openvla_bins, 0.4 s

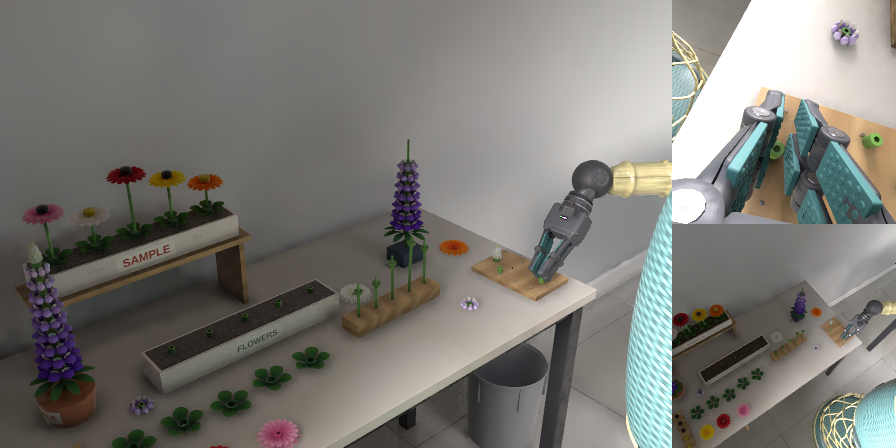R 451 98 1605, -51 85 -11, -67 -32 67, 12. Camera 863, -2 -89 -45

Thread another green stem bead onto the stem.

128 127 127 128 128 128 21
